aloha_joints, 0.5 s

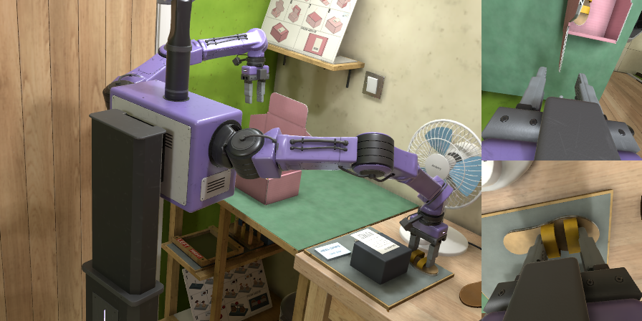R joints 125 64 19 74 -45 -65 21, 499 -568 38, 7 -1 -100, -18 -98 0, 50. L joints 107 23 79 44 -26 -120 -36, 648 215 271, -5 -14 -99, -99 15 3, 47. Torso joints 815. Base. Camera -941 -1041 864, 72 58 -38, 66 -75 10
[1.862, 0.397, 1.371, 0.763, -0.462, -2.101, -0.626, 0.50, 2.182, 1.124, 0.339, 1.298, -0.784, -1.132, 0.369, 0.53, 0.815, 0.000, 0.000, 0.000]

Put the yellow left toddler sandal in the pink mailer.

[1.864, 0.407, 1.371, 0.778, -0.463, -2.098, -0.623, 0.50, 2.396, 1.152, 0.267, 1.356, -0.778, -1.281, 0.443, 0.42, 0.816, 0.000, 0.000, 0.000]
